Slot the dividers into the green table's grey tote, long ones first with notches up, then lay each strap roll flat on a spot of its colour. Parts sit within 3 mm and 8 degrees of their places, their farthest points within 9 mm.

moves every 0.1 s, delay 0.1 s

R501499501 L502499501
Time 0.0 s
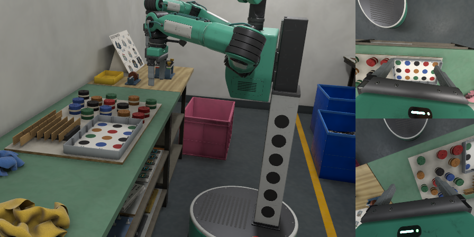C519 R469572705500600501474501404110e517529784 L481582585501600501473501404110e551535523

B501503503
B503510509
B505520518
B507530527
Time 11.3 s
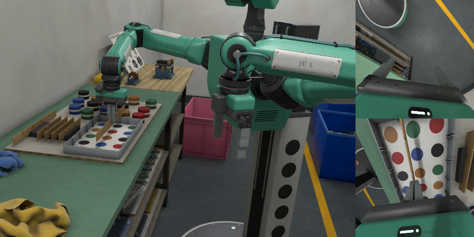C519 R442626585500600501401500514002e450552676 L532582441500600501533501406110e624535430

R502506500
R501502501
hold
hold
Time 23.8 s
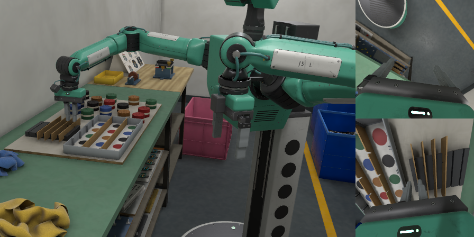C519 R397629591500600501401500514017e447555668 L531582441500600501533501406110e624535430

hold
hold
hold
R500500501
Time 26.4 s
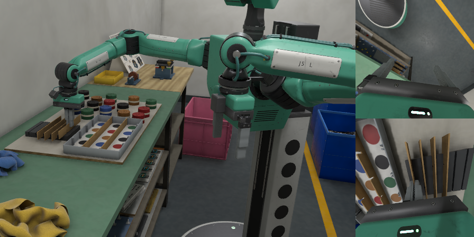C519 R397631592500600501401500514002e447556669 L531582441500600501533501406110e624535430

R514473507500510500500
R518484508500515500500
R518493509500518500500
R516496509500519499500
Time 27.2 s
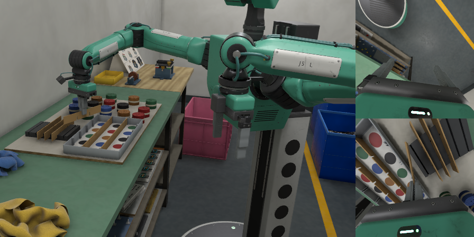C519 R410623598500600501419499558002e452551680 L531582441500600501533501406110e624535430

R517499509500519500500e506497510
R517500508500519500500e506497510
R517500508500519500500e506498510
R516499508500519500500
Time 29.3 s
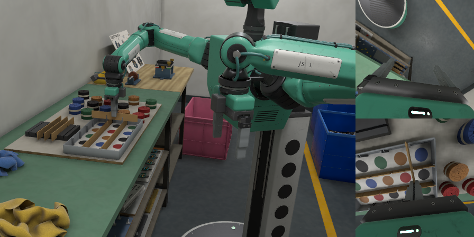C519 R438628612500600501514499599002e465553699 L531582442500600501533501406110e624535430

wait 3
R502502499
R503504499
R502505500
R501504500
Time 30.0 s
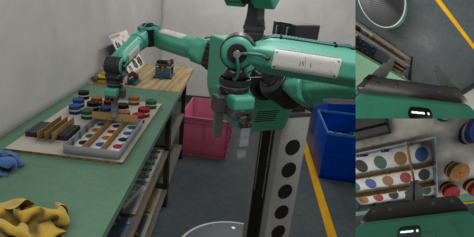C519 R438630611500600501513499599002e464553698 L531582442500600501533501406110e624535430

R501505500
R501506501
R501508501
R501512501
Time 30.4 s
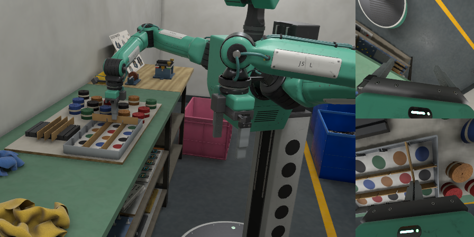C519 R438632611500600501513499599002e464554698 L532582442500600501533501406110e624535430

R501514501
R501516501
R501515501
R501515501
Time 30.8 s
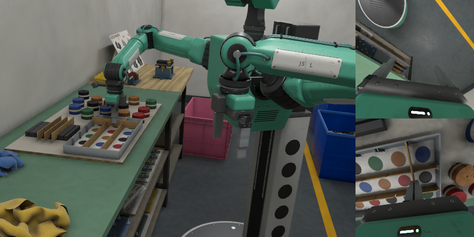C519 R438636611498600501514500599002e463556697 L532582442500600501533501406110e624535430

hold
R501504501500500500500
hold
hold
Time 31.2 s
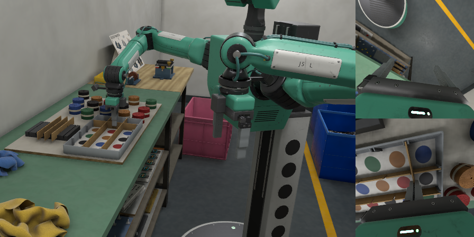C519 R438639611500600501513499599002e463557697 L532582441500600501533501406110e624535430

R500502501500500500515
R500500501
hold
R501496500
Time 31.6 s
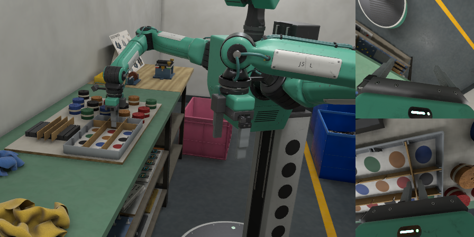C519 R438639611500600501513499599017e463557697 L531582441500600501533501406110e624535430

R502491501
R500485500
R493478498500496500500
R486475495500492500500e496489494
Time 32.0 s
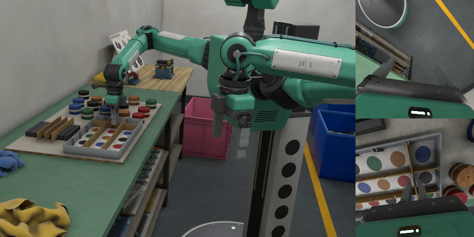C519 R438635611500600501513499599017e463555697 L532582442500600501533501406110e624535430

R483481493500487500500e494489492
R483490493500483500500
R482496494500481500500
R482497495500481500500
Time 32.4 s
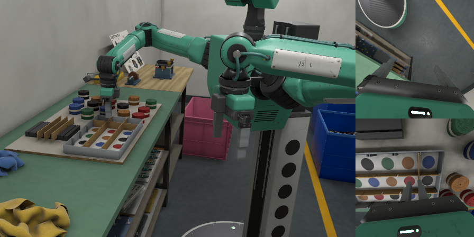C519 R430628608500600501492499600017e460552693 L531582441500600501533501406110e624535430

R483498494500482500500
R484499494499482500500
R483499494499482501500
R483499495500482501500
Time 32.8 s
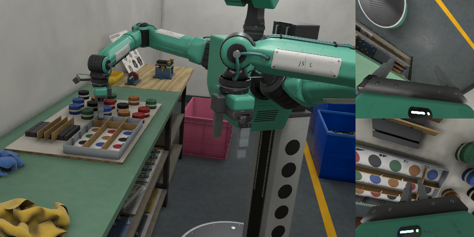C519 R423628605500600501465500594017e457552689 L531582441500600501533501406110e624535430

R483499494500481500500e492497487
R483500494500481500500
R483499494500482501500
R483499494500482500500
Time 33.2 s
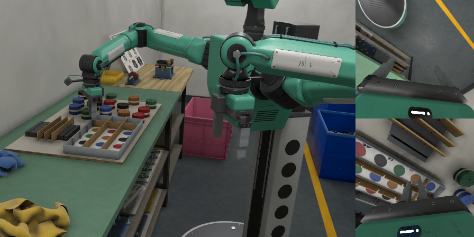C519 R415628602500600501441499580017e454552684 L531582441500600501533501406110e624535430

R483499495500481500500
R483500494499481500500
R483499494499482501500
R483499494500482501500
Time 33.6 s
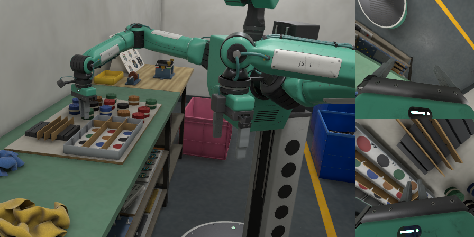C519 R407628599500600500421500561017e452553679 L531582441500600501533501406110e624535430

R484499495500482500500
R484499494500481500500
R483500494500481501500
R482500494500482501500e493501484
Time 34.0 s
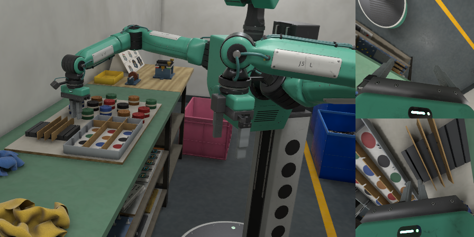C519 R400628596500600501407500537017e449554673 L531582441500600501533501406110e624535430

R480501494500484500500e493501482
R478502493500485500500e492503479
R483504494500491500500
R490505496
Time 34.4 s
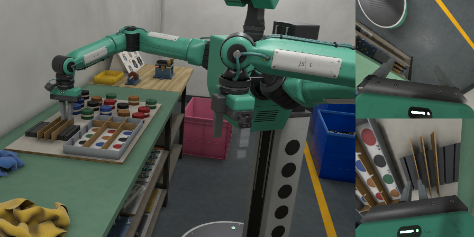C519 R391629593500600501401500514017e446555665 L531582441500600501533501406110e624535430

R496504499
R499500501499500501500
hold
hold
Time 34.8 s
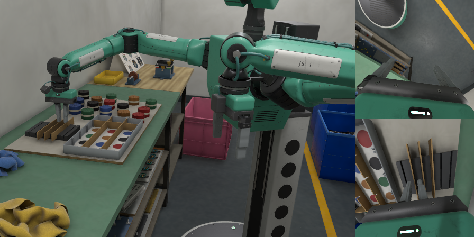C519 R389630592500600500401500514017e446556665 L531582441500600501533501406110e624535430

hold
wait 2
R502503500
R502508500
R502512500
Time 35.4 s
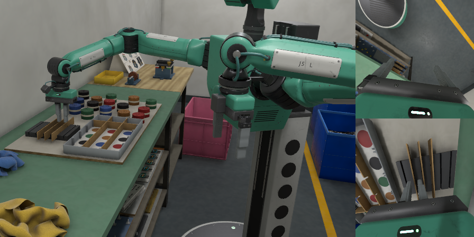C519 R390631592500600500401500514017e446557665 L532582441500600501533501406110e624535430

R501514501
R501512501
R501508501500499500500
hold
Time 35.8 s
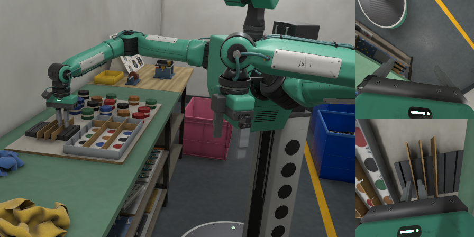C519 R390636592500600500401500513017e445559664 L531582441500600501533501406110e624535430

R501501501
R501500501500500500483
hold
hold
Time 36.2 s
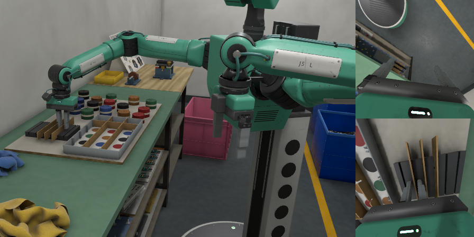C519 R390637592500600501401500513002e445559664 L531582441500600501533501406110e624535430

hold
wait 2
R501492501
R502483501
R505472500500499500500
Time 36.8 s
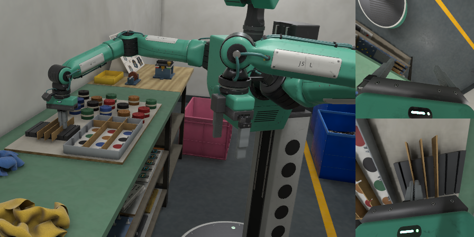C519 R390635592500600501401500513002e446558665 L531582441500600501533501406110e624535430

R510466501500497500500
R516473501500490500500
R520485502500484500500
R520493502500482499500
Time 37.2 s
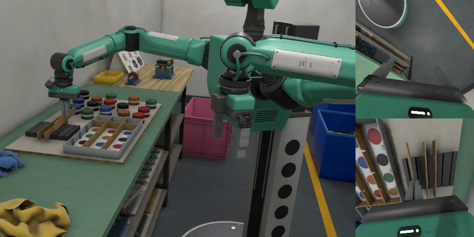C519 R395624592499600501400499503002e447553669 L532582441500600501533501406110e624535430

R518496501500482499500e503497507
R518498501500481500500e503495506
R518498502500481500500e503496506
R519499502500481500500e503500507
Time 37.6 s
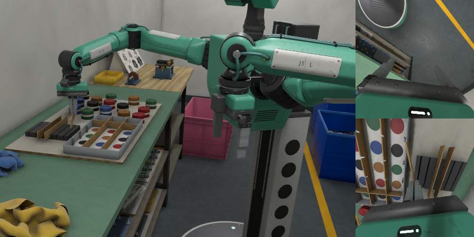C519 R402623593500600501403500475002e449551673 L531582441500600501533501406110e624535430

R518499502500481500500
R518500502500481500500
R518499501500481499500
R518499501500481499500
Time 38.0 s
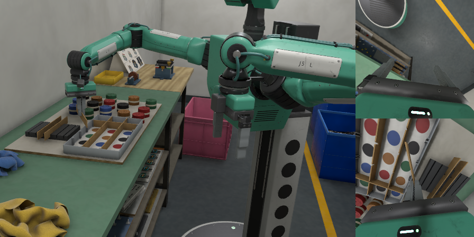C519 R410623593499600501414500449002e451552676 L531582441500600501533501406110e624535430

R518499502500482500500
R519499502500482500500
R519499501500481500500
R518500501500481500500
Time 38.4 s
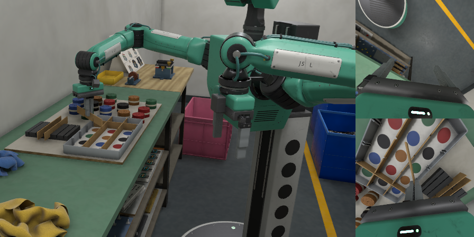C519 R418623594500600501431501427002e452552679 L531582442500600501533501406110e624535430

R518500501499481500500
R518500502499481499500
R519500502500481499500e502498503
R518501502500482500500e502498503
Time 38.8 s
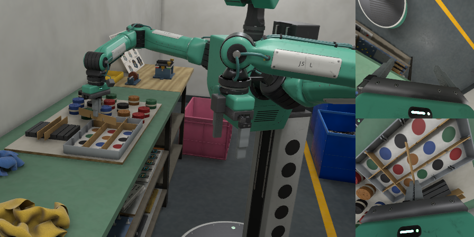C519 R425623594500600500455500411002e453552682 L531582441500600501533501406110e624535430

R518502501500482500500e502500504
R520506501500482500500e501503502
R521509501500484500500
R515511502500490500500
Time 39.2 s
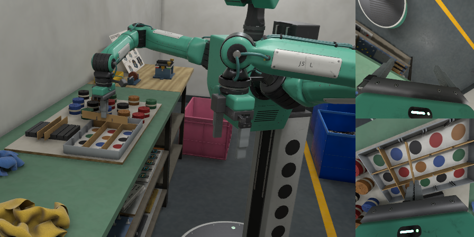C519 R433625594500600501480500402002e454553684 L531582441500600501533501406110e624535430

R508511502
R503507501
R501502501500500500500
hold
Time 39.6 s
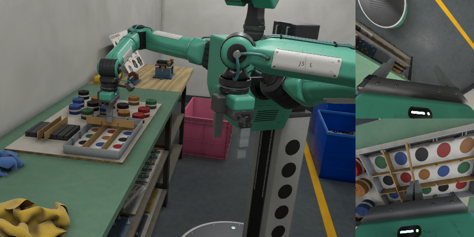C519 R436629595500600501486501401002e454554684 L531582441500600501533501406110e624535430

hold
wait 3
R500501500
R499502500499499500500
R499503501
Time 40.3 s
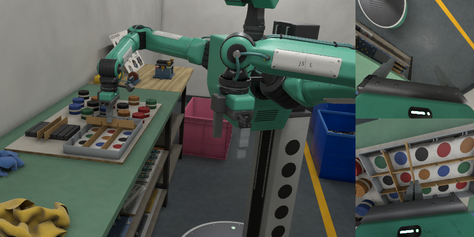C519 R436629594500600501486501401002e454555684 L532582441500600501533501406110e624535430

R500504501
R501505501
R501506501
R501508501
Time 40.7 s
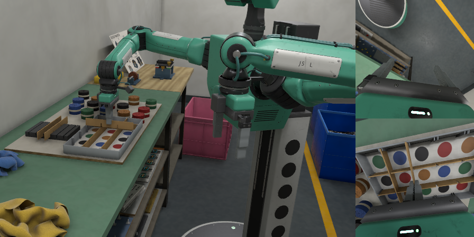C519 R436631595500600500487500401002e454556684 L531582441500600501533501406110e624535430

R501511501500500500500
R500515501
R501516501
R501515501
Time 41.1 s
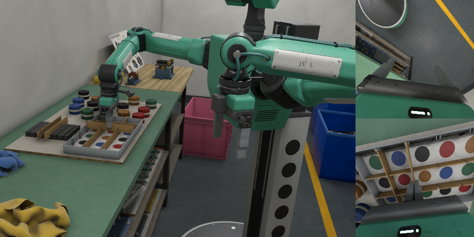C519 R436635594499600500487500401002e454558683 L532582441500600501533501406110e624535430

R500513501
R500507501
hold
hold
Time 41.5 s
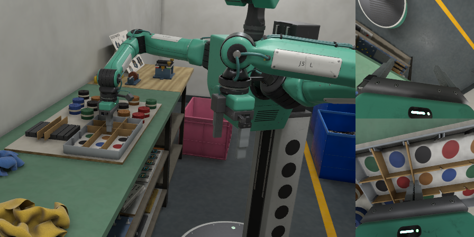C519 R436638594500600500487500401002e453559683 L532582441500600501533501406110e624535430

hold
R500501501500500501515
R500500501
R500498501
R501496501
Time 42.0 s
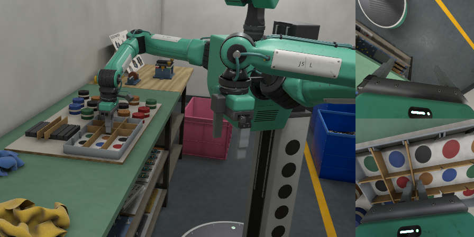C519 R436639594500600500487500401017e454559683 L531582441500600501533501406110e624535430

R502491501
R500485501500501500500e500490498
R492478501500504500500
R485474500500508500500
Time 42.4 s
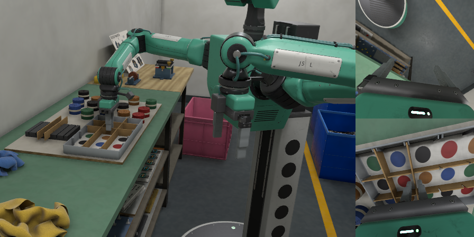C519 R435634595500600500486500401017e454556684 L532582442500600501533501406110e624535430

R481481500500513500500
R480490501500517500500
R481496501500519500500
R481497501500519500500
